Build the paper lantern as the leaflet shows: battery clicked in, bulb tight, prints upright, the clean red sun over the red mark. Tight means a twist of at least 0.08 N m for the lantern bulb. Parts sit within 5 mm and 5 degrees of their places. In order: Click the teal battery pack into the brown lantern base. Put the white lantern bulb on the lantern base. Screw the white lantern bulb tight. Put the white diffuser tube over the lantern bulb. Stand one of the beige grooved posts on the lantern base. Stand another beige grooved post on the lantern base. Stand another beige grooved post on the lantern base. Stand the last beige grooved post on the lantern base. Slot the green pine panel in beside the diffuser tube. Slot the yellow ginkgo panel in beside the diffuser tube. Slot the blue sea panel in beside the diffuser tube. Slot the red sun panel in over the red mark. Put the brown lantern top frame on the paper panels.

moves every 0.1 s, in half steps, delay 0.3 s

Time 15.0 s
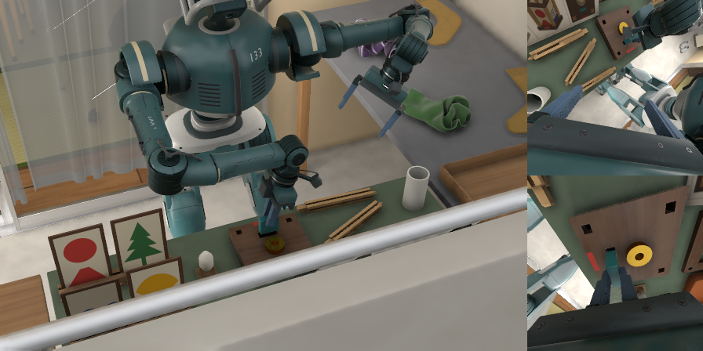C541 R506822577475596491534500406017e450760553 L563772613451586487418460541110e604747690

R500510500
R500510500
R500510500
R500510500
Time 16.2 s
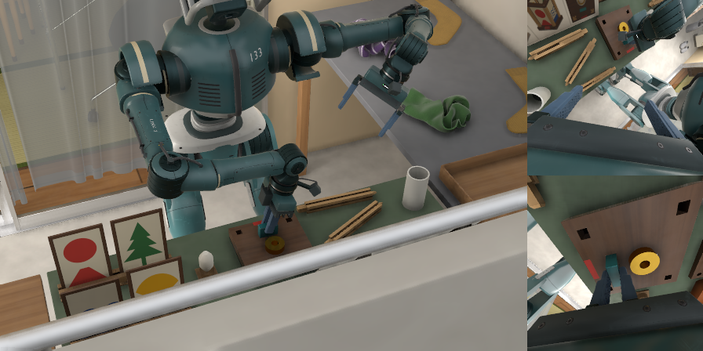C541 R505829577475596491533500406017e450764553 L563772613451586487418460541110e604747690

R500520500500500500500
R500522500
R500518500
R500518500
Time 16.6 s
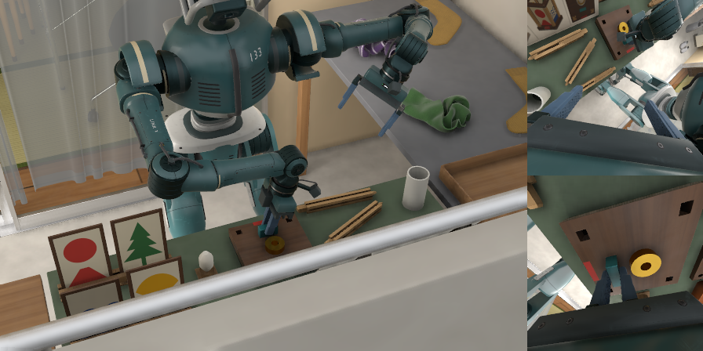C541 R505830577475596491533500406017e450764553 L563772613451586487418460541110e604747690

hold
R501500498
hold
hold
hold
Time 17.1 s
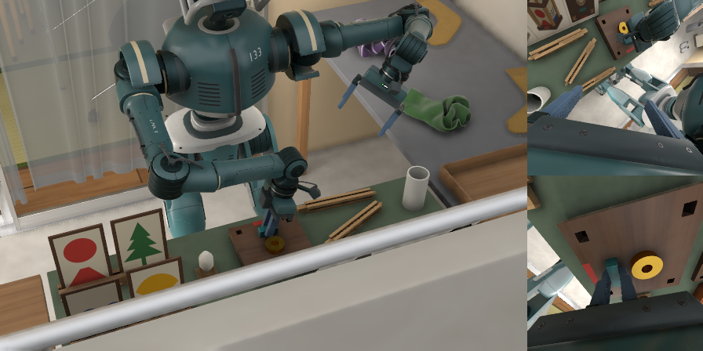C541 R505831577475596491533499406017e450765554 L562772613452586487418460541110e604747690

hold
hold
R500498500
R500496500
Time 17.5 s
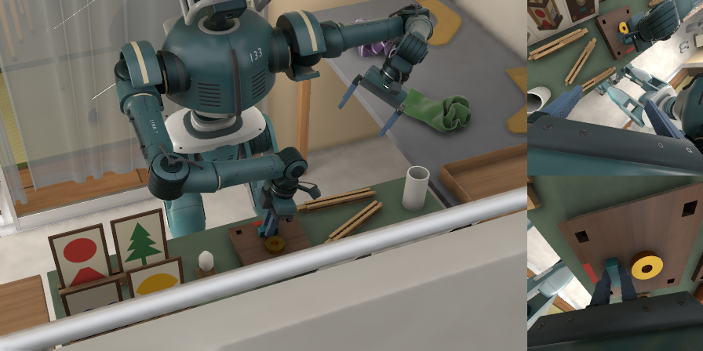C541 R505831577475596491533500406017e450765554 L563772613451586487418460541110e604747690

hold
hold
R500500500
hold
hold
hold
R500500500500500500515
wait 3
R498488499500498500500
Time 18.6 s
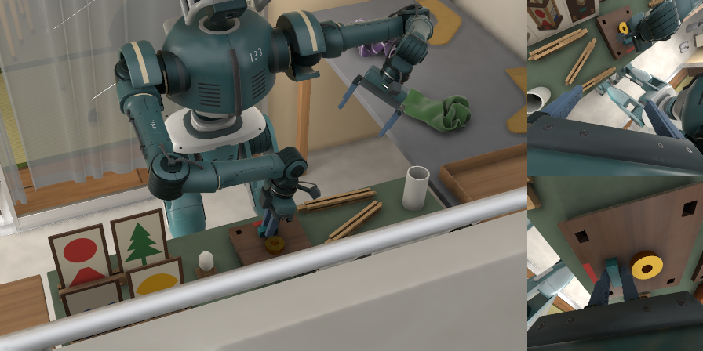C541 R505831577475596491533500406025e450765554 L563772613451586487418460541110e604747690

R494460498501494496500
R481446488501486492500
R458460471501478487500
R437478459501472485526
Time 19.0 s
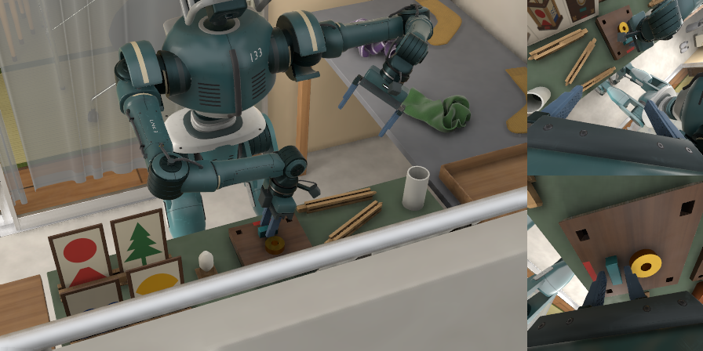C541 R505829577475596491534500406032e450764553 L563772613451586487418460541110e604747690

R429488449503470486500
R426492446505470487500
R425494443507470488500
R428496442508470490500
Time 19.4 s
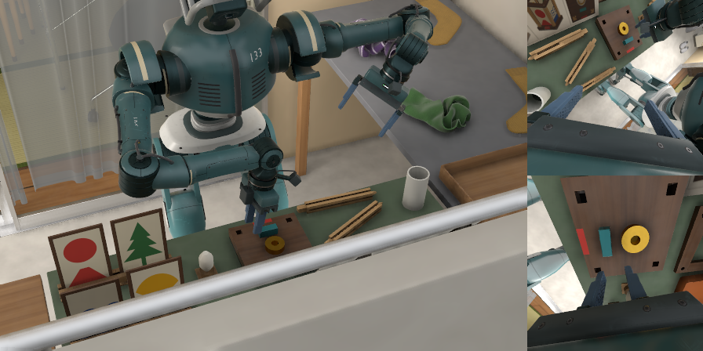C541 R495821570487598488550496413039e435758549 L563772613451586487418460541110e604747690

R431494446512470492500
R435492451513472494500
R448490463512476496500
R464492476509484499500
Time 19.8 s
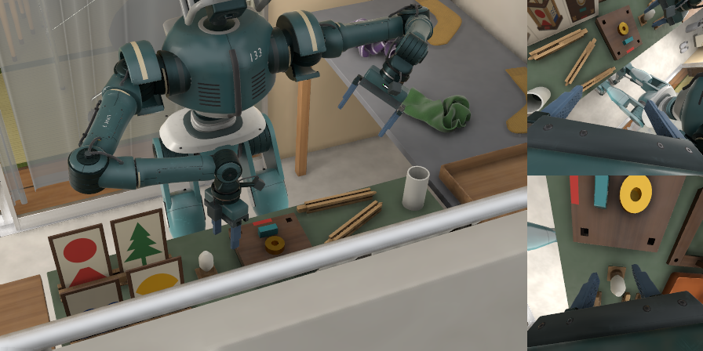C541 R479820557498600492568495427058e408756549 L563772613451586487418460541110e604747690

R483496489504492500500
R496500499502498501500
hold
hold
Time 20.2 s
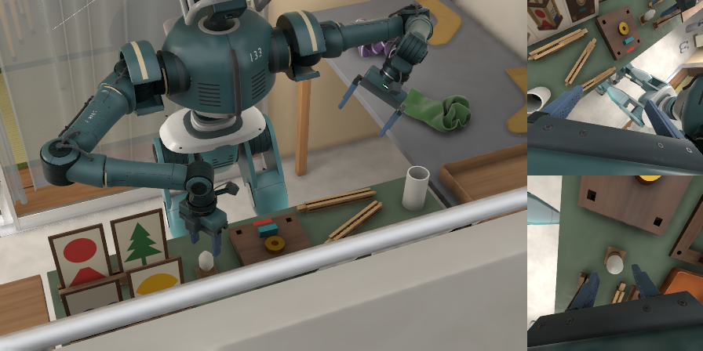C541 R469818549501600500578499438058e393754554 L563772613451586487418460541110e604747690

hold
R500524500
R500548500
R501550498
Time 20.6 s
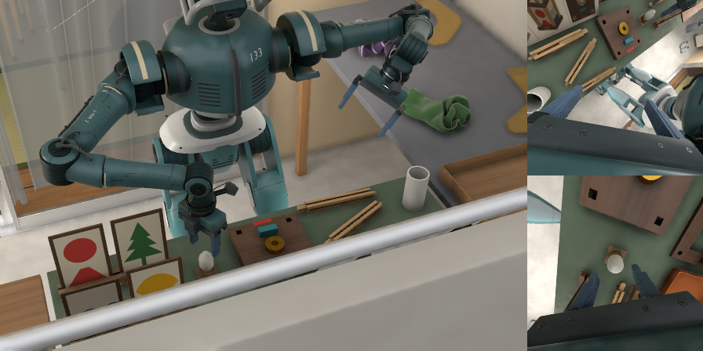C541 R469818550501600500579499438058e393754554 L563772613451586487418460541110e604747690

R500544500
R500540500
R500536500
R500522500
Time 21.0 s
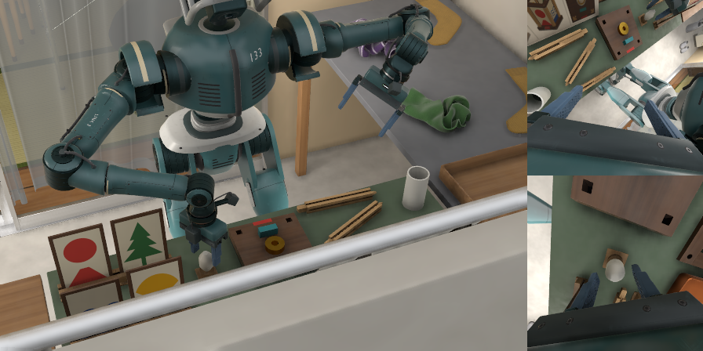C541 R469827549501600500579499438058e394758554 L563772613451586487418460541110e604747690

hold
hold
R500500500499500502460
R500500500499500502460
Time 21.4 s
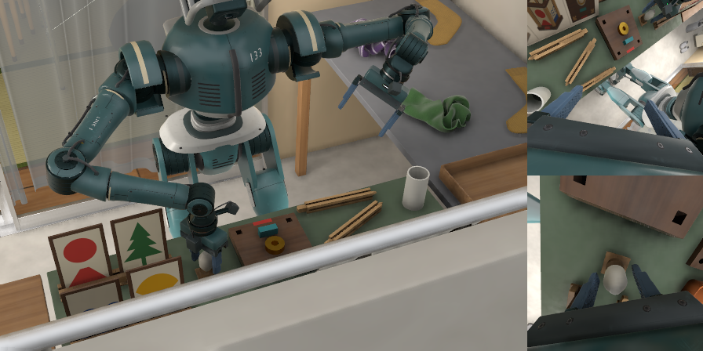C541 R469833550501600500579499438058e394761554 L563772613451586487418460541110e604747690

R500500500500500500460
R500500500500500500460
R500500500500500500461
hold
hold
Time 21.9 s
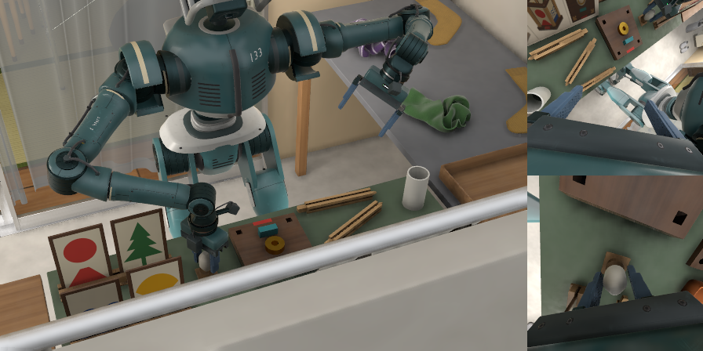C541 R469833550500600500579500438039e395761554 L563772613451586487418460541110e604747690

hold
R506466502501492498500
R517436506501482498500e507464492
R543438517501472498500e530466484
R563456526500466500500e557486479
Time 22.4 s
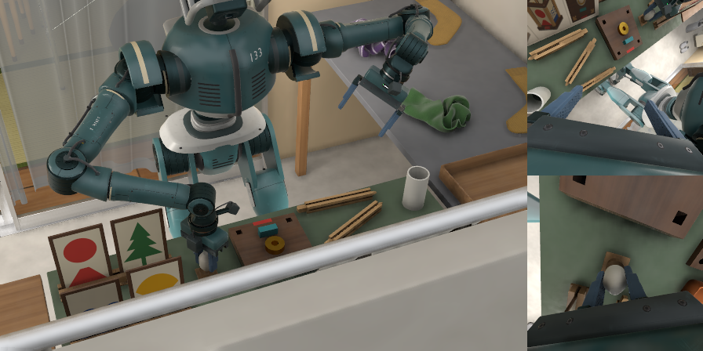C541 R469833550500600500579500438033e395761554 L563772613451586487418460541110e604747690

R580468531500462500500e575494477
R590472533501462498500e591490479
R595478537501462498500
R596486535498462499500
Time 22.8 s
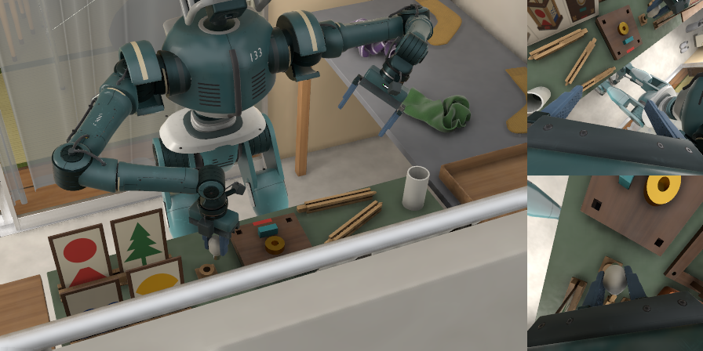C541 R477821553501600500589499455033e401756551 L563772613451586487418460541110e604747690

R591494531498462499500
R581502525498464499500
R554510516500470500500
R529514507500476500500
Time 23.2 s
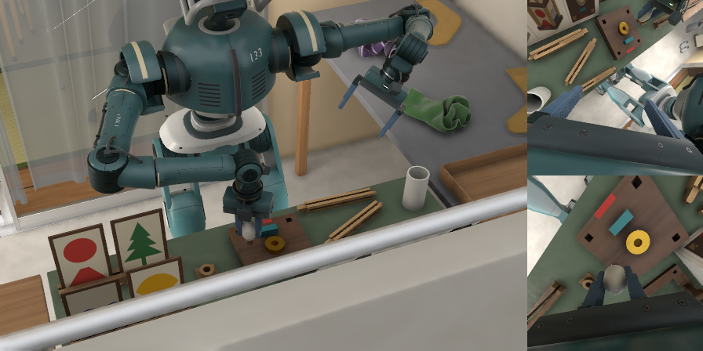C541 R497817561502600500598499482033e422754547 L563772613451586487418460541110e604747690

R512510502500486500500
hold
hold
hold
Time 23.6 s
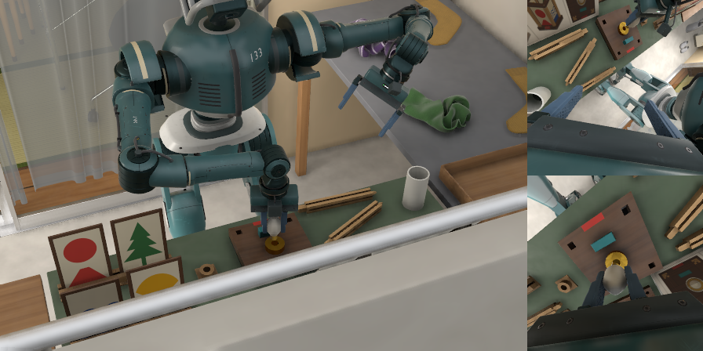C541 R510818565501600500600499506033e436755548 L563772613451586487418460541110e604747690

hold
R500502500
R498506499
R498510499
R498510499
R500510500
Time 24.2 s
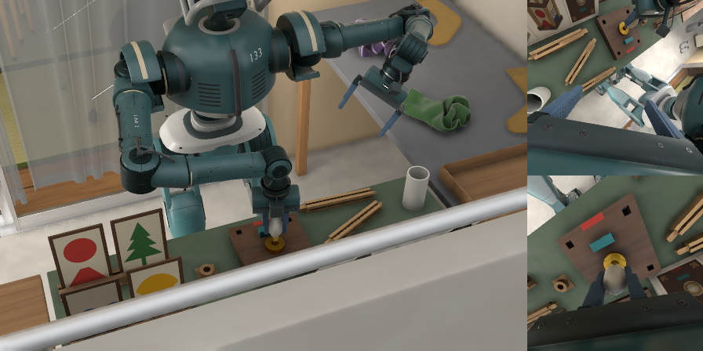C541 R510819565501600500600499508033e436756548 L563772613451586487418460541110e604747690

R500510500
R500510500
R500510500
R500508500
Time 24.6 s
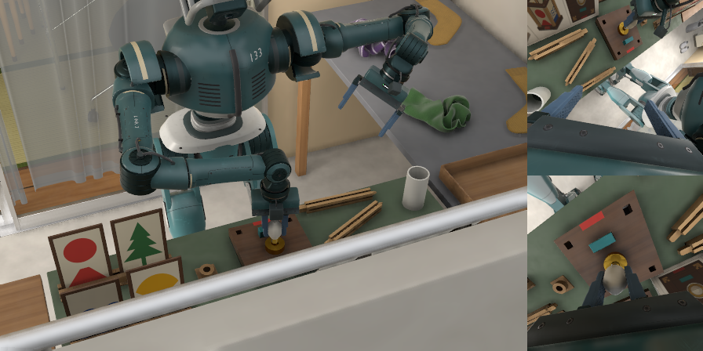C541 R510821565501600500600499508033e436757549 L563772613451586487418460541110e604747690

R500508500
R500510500
R500510500
R500508500
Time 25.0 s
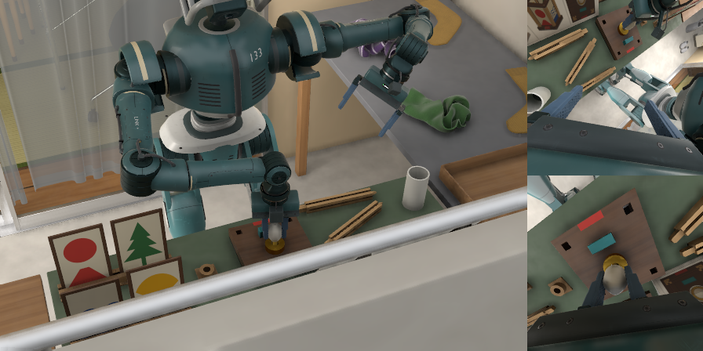C541 R510823565501600500600499508033e436758549 L563772613451586487418460541110e604747690

R498504499
hold
hold
R498504499500542500500
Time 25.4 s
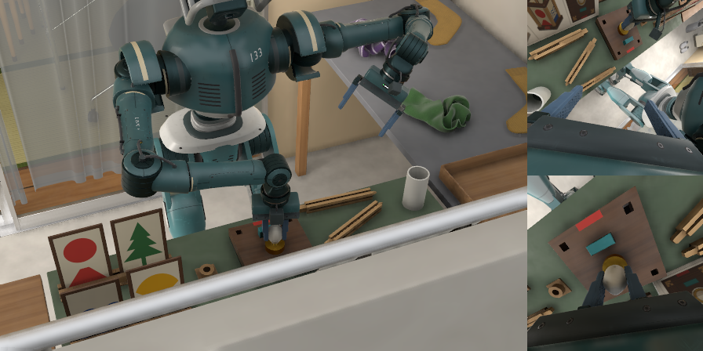C541 R510824565501600500600499508033e436759549 L563772613451586487418460541110e604747690

R498504499500586500500
R498504499500602500500
R498506499500604500500
R498506499500604500500
R498506499500604500500
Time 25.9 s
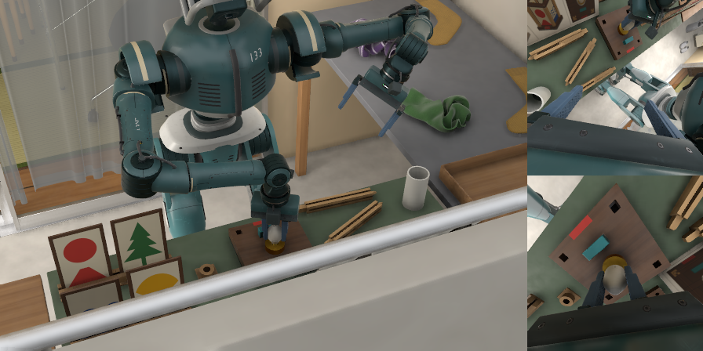C541 R510824565501600500597499477033e436759549 L563772613451586487418460541110e604747690

R498506499500604500500
R498506499500604500500
R498506499500604500500
R498506499500604500500
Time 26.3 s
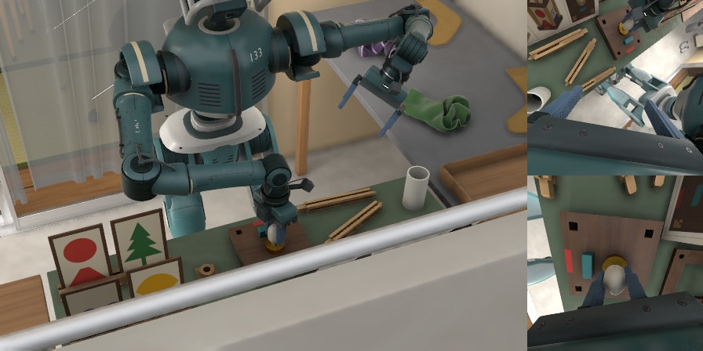C541 R510824565501600500553500416033e436762549 L563772613451586487418460541110e604747690

R498506499500604500500
R498506499500604500500
R498506499500604500500
R500506500500604500500
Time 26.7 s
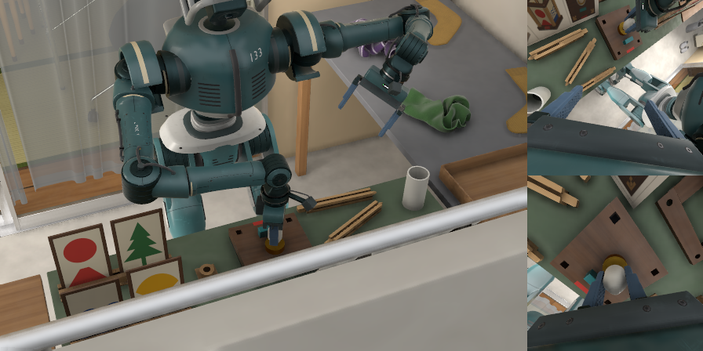C541 R510825565501600500479500402033e436765550 L563772613451586487418460541110e604747690

R500506500500604500500
R500506500500604500500
R498506499500604500500
R498506499500604500500
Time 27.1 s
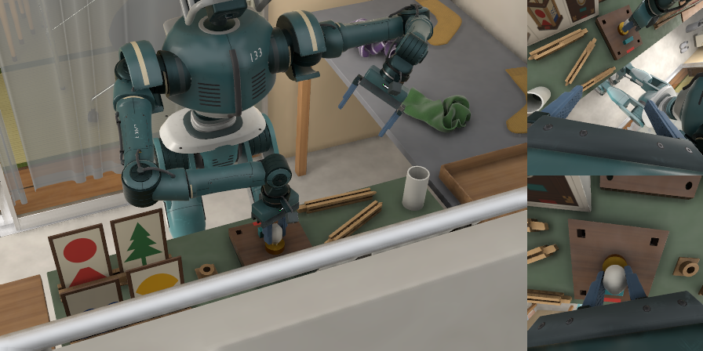C541 R510825565501600500417501445033e436768550 L563772613451586487418460541110e604747690

R500506500500604500500
R500506500500604500500
R500506500500604500500
R500506500500596500500
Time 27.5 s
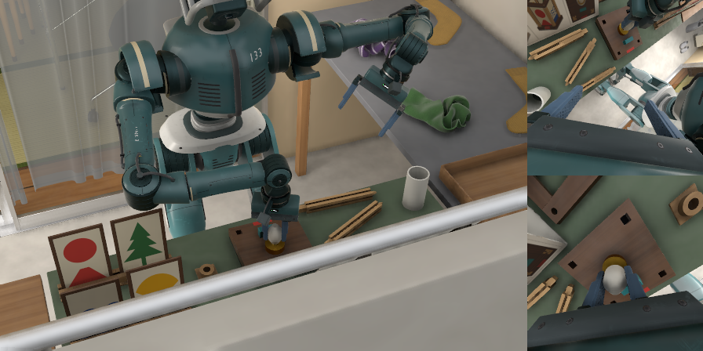C541 R510825565501600500402501520033e436771551 L563772613451586487418460541110e604747690

R500506500500560500500
R500506500500522500500
hold
hold
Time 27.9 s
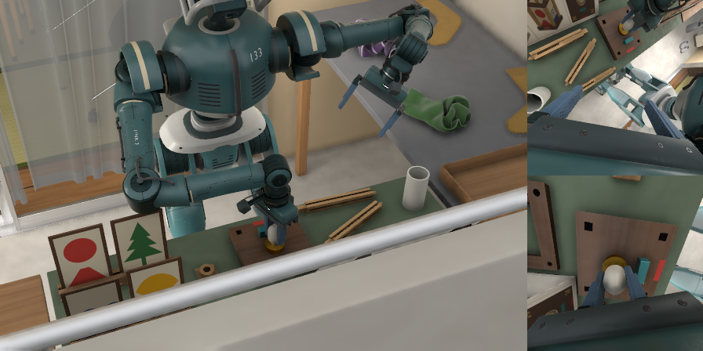C541 R511825565501600500442500581033e436776553 L563772613451586487418460541110e604747690

R500500500
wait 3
R500500500500500500513
hold
hold
